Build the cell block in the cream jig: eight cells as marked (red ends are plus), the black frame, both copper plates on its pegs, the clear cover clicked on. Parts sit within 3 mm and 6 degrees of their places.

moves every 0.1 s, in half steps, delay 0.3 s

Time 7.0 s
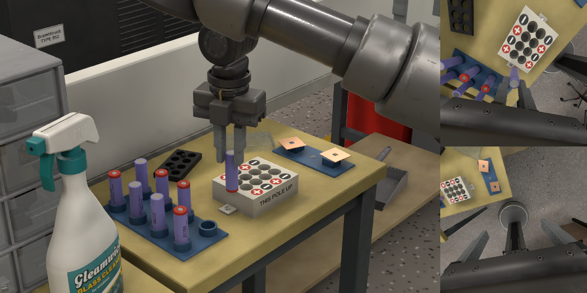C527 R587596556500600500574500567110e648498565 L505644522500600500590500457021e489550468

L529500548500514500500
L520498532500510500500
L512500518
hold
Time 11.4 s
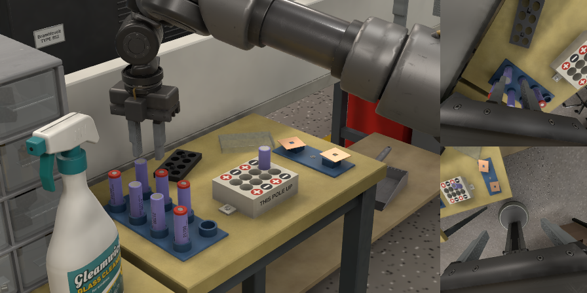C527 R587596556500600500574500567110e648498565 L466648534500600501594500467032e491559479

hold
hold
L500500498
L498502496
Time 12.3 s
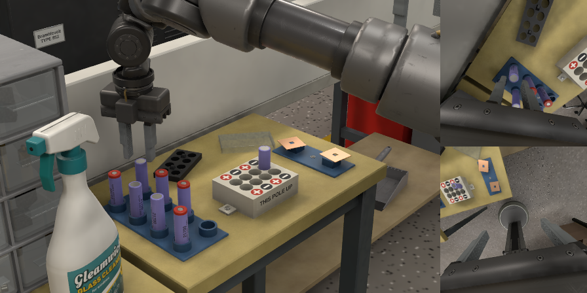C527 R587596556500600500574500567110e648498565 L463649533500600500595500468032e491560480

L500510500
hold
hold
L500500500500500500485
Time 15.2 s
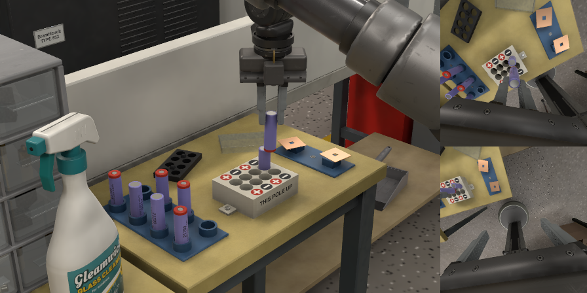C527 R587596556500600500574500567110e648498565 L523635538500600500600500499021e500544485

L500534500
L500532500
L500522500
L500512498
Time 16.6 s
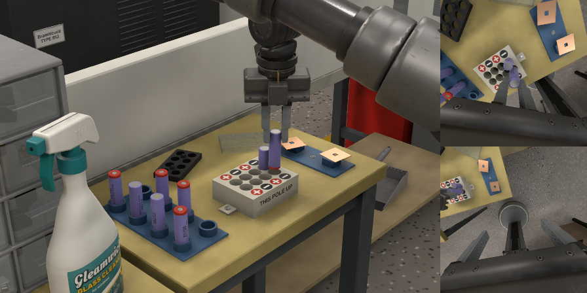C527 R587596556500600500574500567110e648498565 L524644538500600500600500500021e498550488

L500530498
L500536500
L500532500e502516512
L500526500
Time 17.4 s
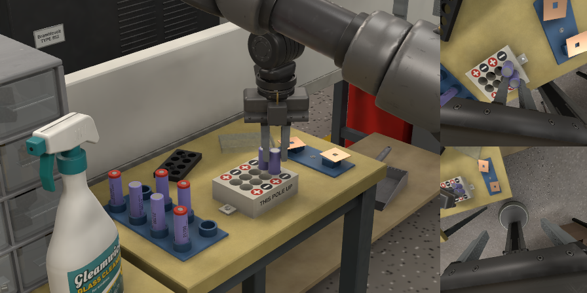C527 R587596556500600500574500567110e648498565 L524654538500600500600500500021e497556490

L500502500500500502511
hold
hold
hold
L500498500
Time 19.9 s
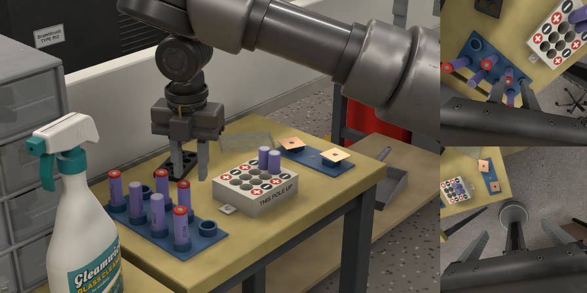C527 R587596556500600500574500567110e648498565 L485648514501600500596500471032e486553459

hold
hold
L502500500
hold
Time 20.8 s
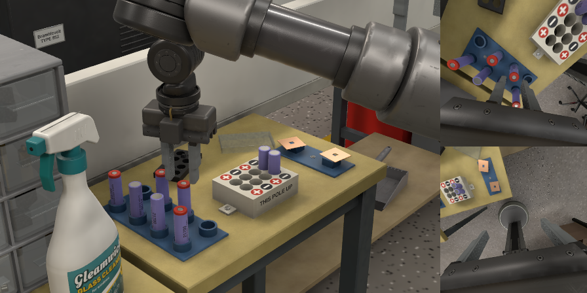C527 R587596556500600500574500567110e648498565 L483648513500600500595500468032e485555456

L500524500
L500516500
hold
hold
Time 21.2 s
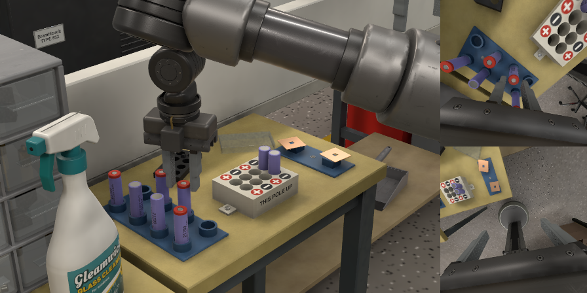C527 R587596556500600500574500567110e648498565 L483653513500600500595500468032e484557457

hold
L500500500500500500485
hold
hold
hold
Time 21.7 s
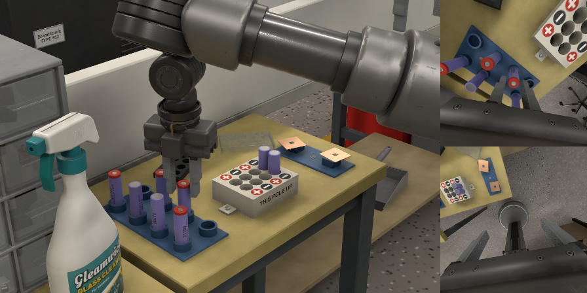C527 R587596556500600500574500567110e648498565 L483655513500600500595500468032e484559458

hold
hold
L500494500500500500495
L500486500
L502472500
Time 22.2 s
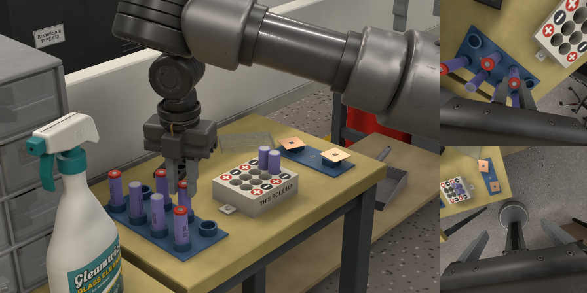C527 R587596556500600500574500567110e648498565 L483655513500600500595500468021e484559458

L504456502e510466498
L512450510500504500500e512464504
L526460522500508500500e512474518
L545478537500512500500e513484536
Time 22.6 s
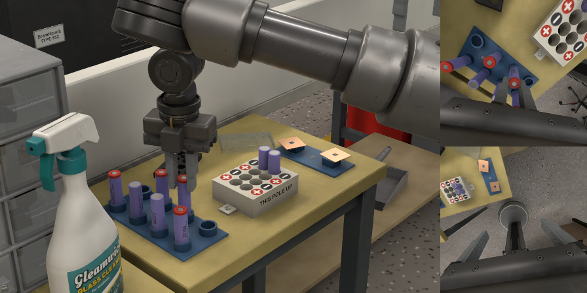C527 R587596556500600500574500567110e648498565 L483651513500600500595500468021e484557457

L561492553500516500500e517488556
L575498565500520500500e521492570
L581500569500522498500e527494578
L579500567500524498500
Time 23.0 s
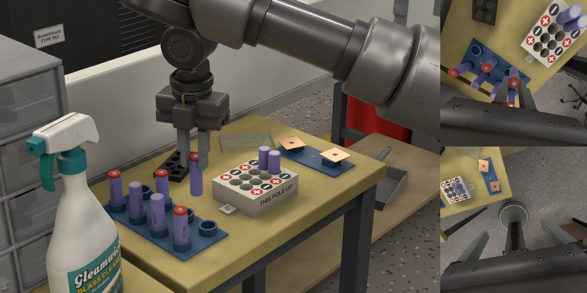C527 R587596556500600500574500567110e648498565 L490644518500600500593500462021e487551460

L569500557500522500500
L553498545500518500500
L538498531502514500500
L524500522502510500500
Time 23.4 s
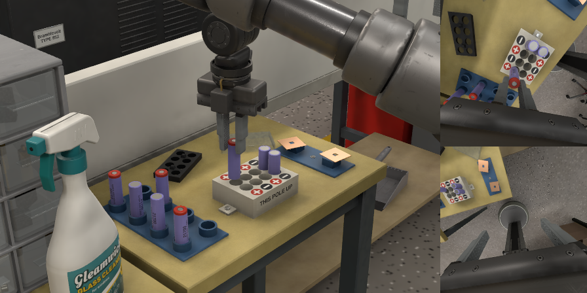C527 R587596556500600500574500567110e648498565 L506644532500600499585500448021e492550476

L512500510
L504500504
hold
hold
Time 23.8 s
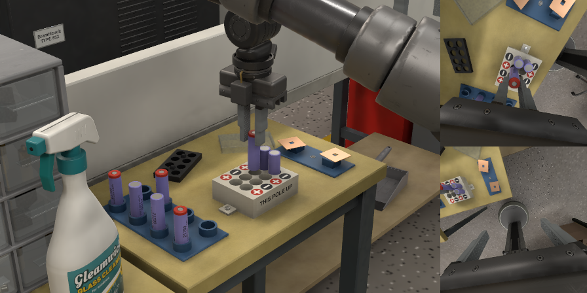C527 R587596556500600500574500567110e648498565 L514644538500600500580500440021e496550484

hold
L500504498
L500510498
L500518498
L500526498
L500532500
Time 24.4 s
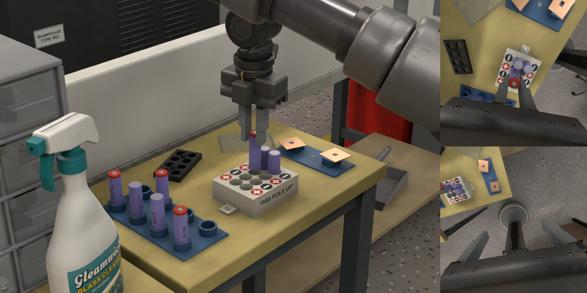C527 R587596556500600500574500567110e648498565 L514644539500600500580500440021e497550485

L500534500
L502528500
L502520500
L500510500
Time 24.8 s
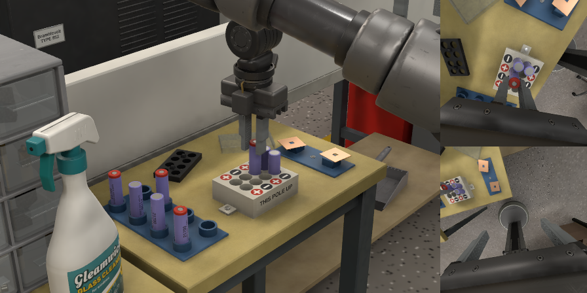C527 R587596556500600500574500567110e648498565 L514650538500600500580500440021e496554486

L500504500
hold
hold
hold
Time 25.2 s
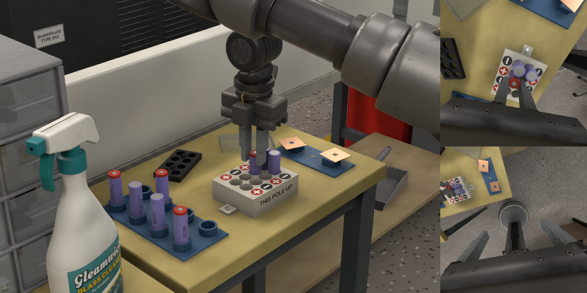C527 R587596556500600500574500567110e648498565 L514654538500600500580500440021e495557487

L500500500500500500511
hold
hold
hold
L500496500e504490500
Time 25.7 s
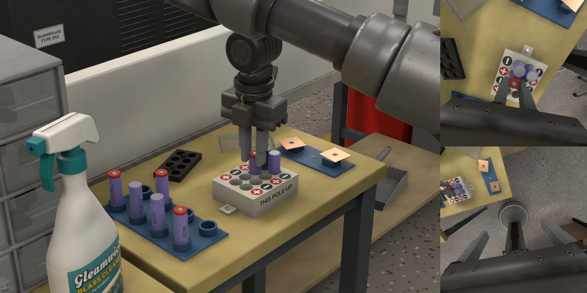C527 R587596556500600500574500567110e648498565 L514655538500600500580500440021e495557487

L500490500
L502482498
L502474498
L498474500
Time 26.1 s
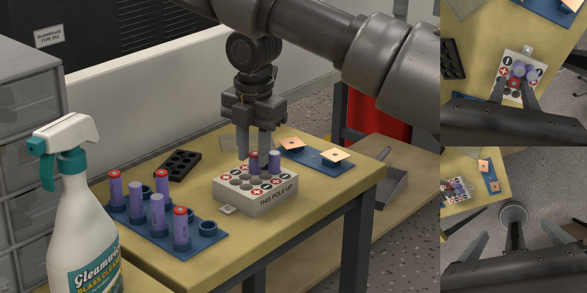C527 R587596556500600500574500567110e648498565 L514654539500600500580500440032e495557487

L496480500
L486488494500498500500
L470496486500494500500
L446500479500488498500
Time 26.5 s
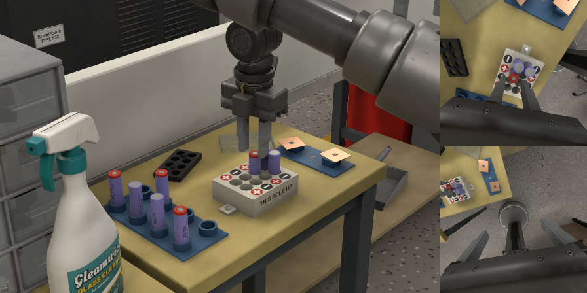C527 R587596556500600500574500567110e648498565 L514649538500600500580500440032e496553486

L424500471500484498500
L407500463500482500500
L401500460500480502500e479502452
L403500461498478502500e483502458
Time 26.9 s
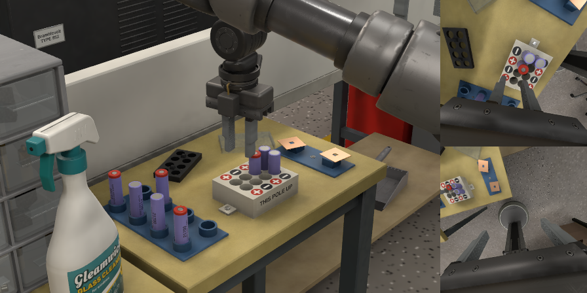C527 R587596556500600500574500567110e648498565 L506648535501600500584500445032e494553481

L411500465500478500500e488504468
L426500471500480500500
L440498477500484502500
L458498485500490502500
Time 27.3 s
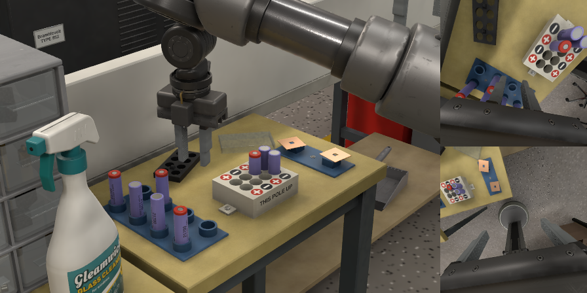C527 R587596556500600500574500567110e648498565 L485648527500600500591500458032e489554472

L476500490500494500500
L490500496
hold
hold
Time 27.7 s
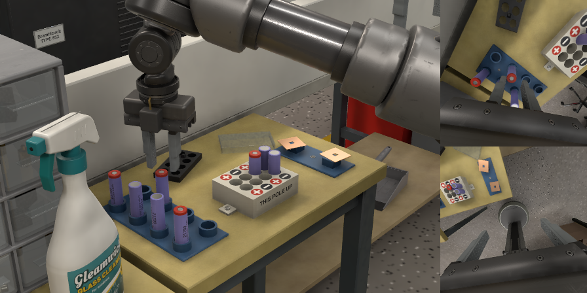C527 R587596556500600500574500567110e648498565 L474648523500600500595500467032e487555467

L500500500
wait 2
L500506500
L500514500
L500522500
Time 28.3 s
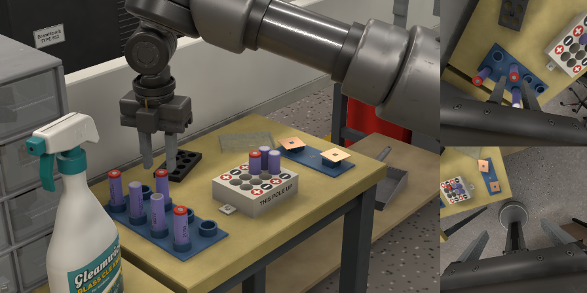C527 R587596556500600500574500567110e648498565 L473648523500600500595500468032e487556467

L500528500e492528502
L500524500e492528500
L500516498e494520500
hold
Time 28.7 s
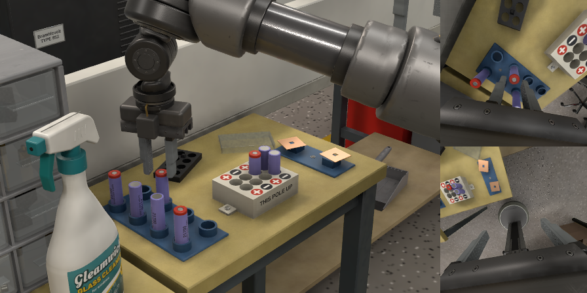C527 R587596556500600500574500567110e648498565 L473652523500600500595500468032e487557467

L502502500
hold
L502500500500498502485
hold
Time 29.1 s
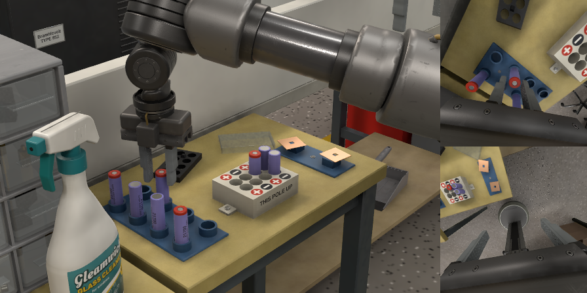C527 R587596556500600500574500567110e648498565 L473655523500600500595500468032e485562467

L500500500500500500500
hold
hold
hold
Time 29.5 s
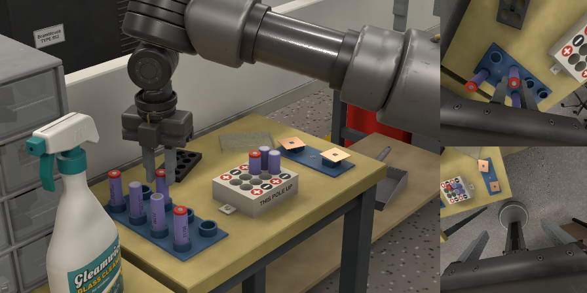C527 R587596556500600500574500567110e648498565 L473655523500600500595500469021e485562467

L500492500500500500495
L500480500
L504458502
L510432502
L524420506500496500500
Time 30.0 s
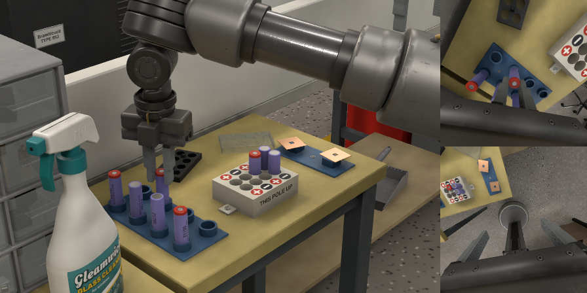C527 R587596556500600500574500567110e648498565 L473654523500600500595500469021e485561467

L544426509498492500500
L568446517498488500500e516464510
L588472523500484500500e518466518
L600490526500482500500e520470526
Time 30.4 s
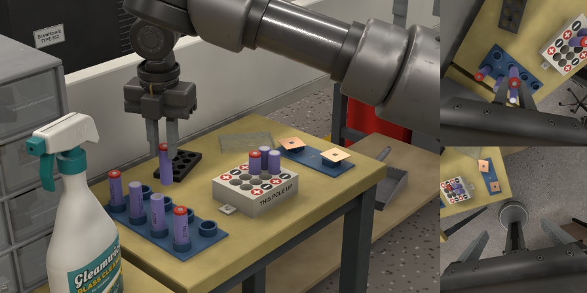C527 R587596556500600500574500567110e648498565 L476640524500600500596500471021e487555466

L608496526500480498500e521480536
L606500526500478498500e519492540
L596500525500480498500e517496540
L580500519500482498500
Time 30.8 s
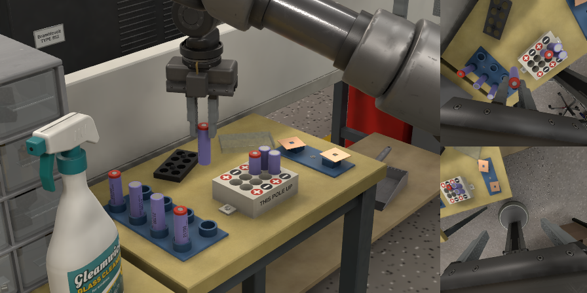C527 R587596556500600500574500567110e648498565 L495635528499600500598501482021e491547469

L564500515500484498500
L544500511500488500500
L528500508
L514504504500498500500
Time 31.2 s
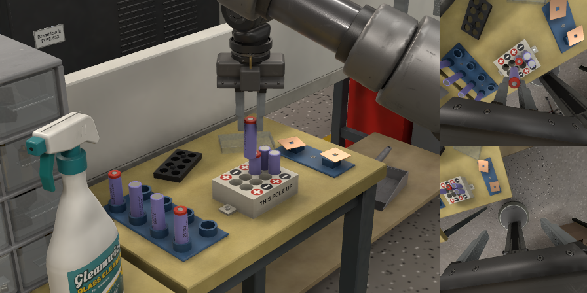C527 R587596556500600500574500567110e648498565 L514635533500600500600500496021e495546477

L506512500
L500522500
L500532500
L500534500
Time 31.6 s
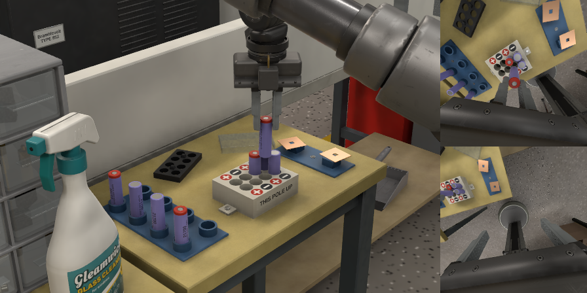C527 R587596556500600500574500567110e648498565 L519636534500600500600500500021e496546481

L500528500
L500518500
L500510500
hold
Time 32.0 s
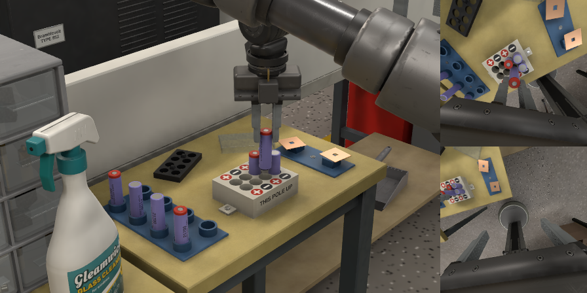C527 R587596556500600500574500567110e648498565 L519642534500600499600500500021e495550482

hold
hold
L500504498
L502510498
L502520498
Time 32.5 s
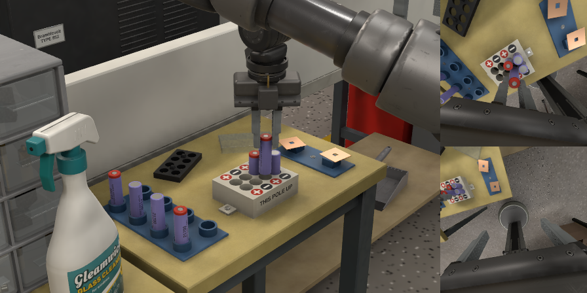C527 R587596556500600500574500567110e648498565 L519644534500600500600500500021e495552483

L500526500502500500500
L500532500e498514504
L500534500e498516506
L500528500
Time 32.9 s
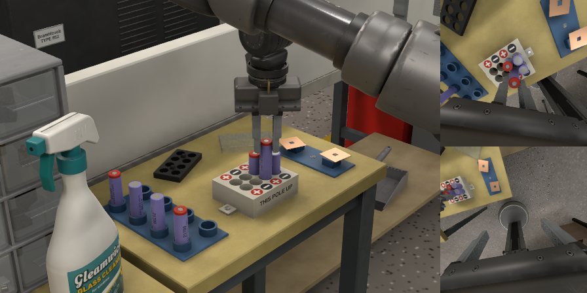C527 R587596556500600500574500567110e648498565 L519647534500600500600500500021e494554483

L500520500
L500510500
hold
hold
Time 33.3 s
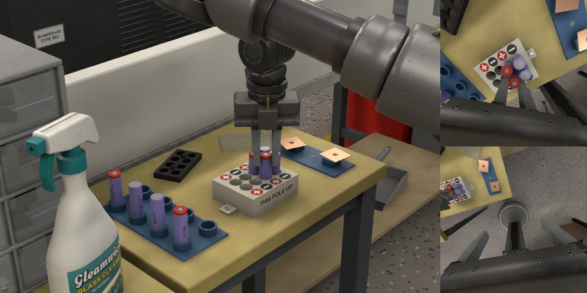C527 R587596556500600500574500567110e648498565 L519653534500600500600500500021e494558485

L502500500500500500511
hold
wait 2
L500498500
L500494500
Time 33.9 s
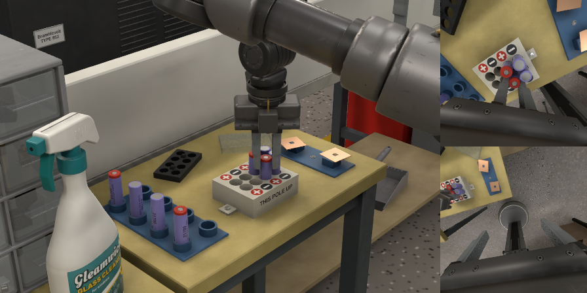C527 R587596556500600500574500567110e648498565 L519654534500600500600500500026e494559485

L500488500
L500480500
L500474498
L498476498
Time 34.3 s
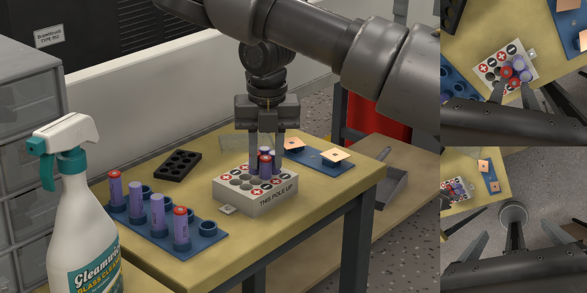C527 R587596556500600500574500567110e648498565 L519654534500600500600500500032e494558485

L494482494
L480492486500504500500
L464498475500506500500
L441500461500510500500
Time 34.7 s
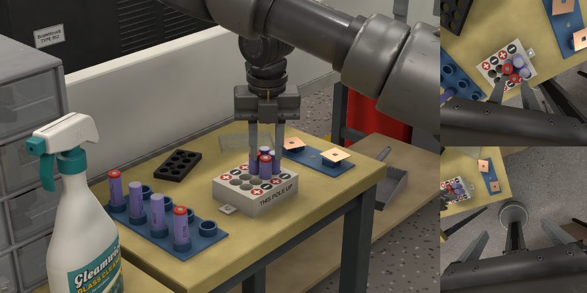C527 R587596556500600500574500567110e648498565 L519649534500600500600500500032e494555483

L425500447500514500500e475496434
L413500439500516500500
L411500437500516500500
L409500435500518500500
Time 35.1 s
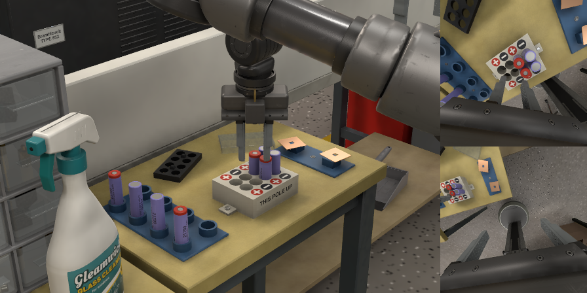C527 R587596556500600500574500567110e648498565 L512648529500600500600500496032e491555476

L409500437500518500500
L415500441498518500500e491498440
L425500447498516502500
L439498459500514502500
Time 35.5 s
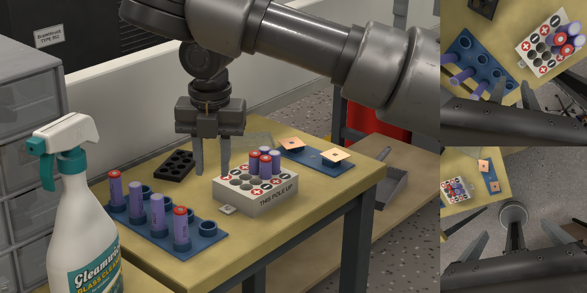C527 R587596556500600500574500567110e648498565 L493648516500600501599500484032e485556460

L456500469500510502500
L472500480500508500500
L484500488
L492500496
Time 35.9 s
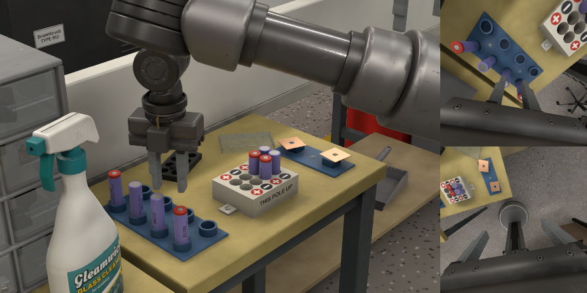C527 R587596556500600500574500567110e648498565 L477648505500600500596500472032e483556449

hold
hold
hold
L502506500
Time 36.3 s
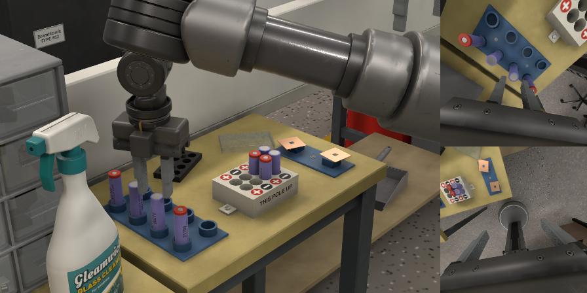C527 R587596556500600500574500567110e648498565 L473648502501600500595500469032e483557446

L502514500
L500522500
L500526500
L500522500
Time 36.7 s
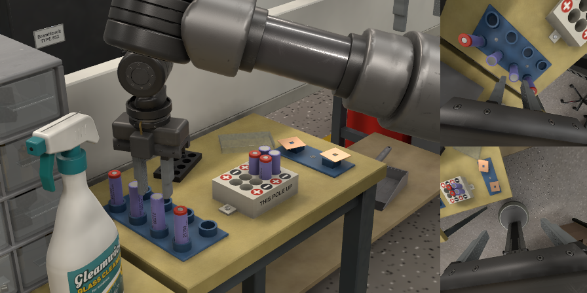C527 R587596556500600500574500567110e648498565 L473649502500600500595500469032e483557446

L500516500500500502500
hold
hold
hold
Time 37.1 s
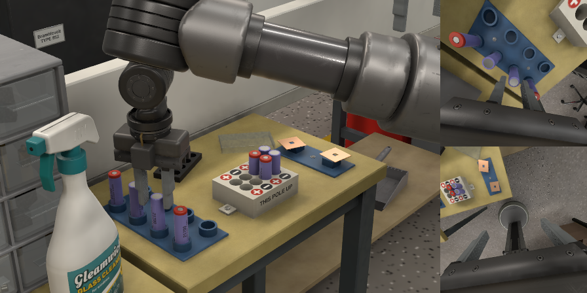C527 R587596556500600500574500567110e648498565 L473654502500600500595500469032e482560447

L500500500500500500485
L500500500
hold
hold
L500494500
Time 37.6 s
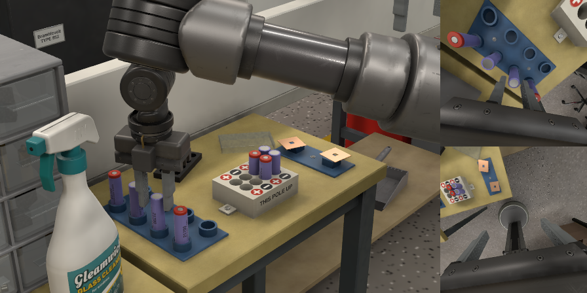C527 R587596556500600500574500567110e648498565 L473655502500600500595500469026e482560447

L500486500500500500495
L502472500
L504456502500502500500
L514452510500504500500
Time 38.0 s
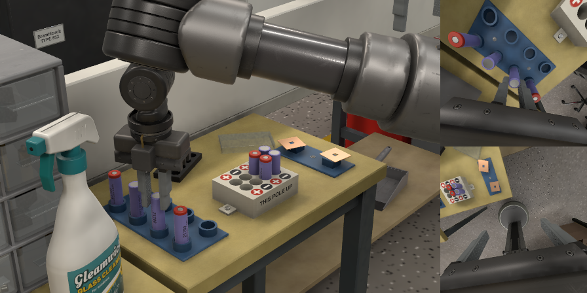C527 R587596556500600500574500567110e648498565 L473654502500600500595500469021e482560447

L526460524500506500500
L545478539500510500500
L561490555498514500500
L575498565498516500500
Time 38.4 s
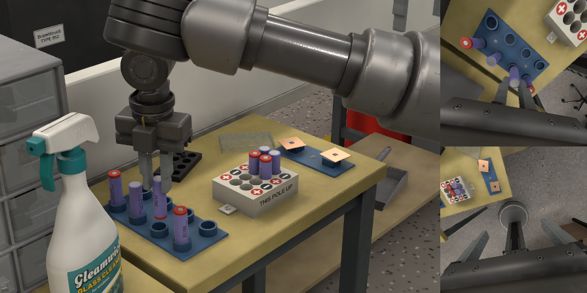C527 R587596556500600500574500567110e648498565 L475646504500600500594500467021e483556446

L581500573500518500500
L583500573502520498500e521490576
L581500569500520498500
L573498561500520500500
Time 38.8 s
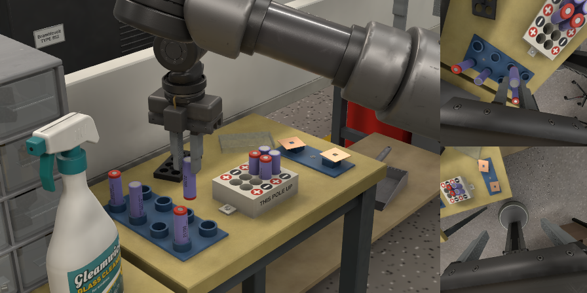C527 R587596556500600500574500567110e648498565 L488644515499600499591500458021e485554456

L561500551500518500500
L545500539502514500500
L530500528502508498500
L516500516500504498500
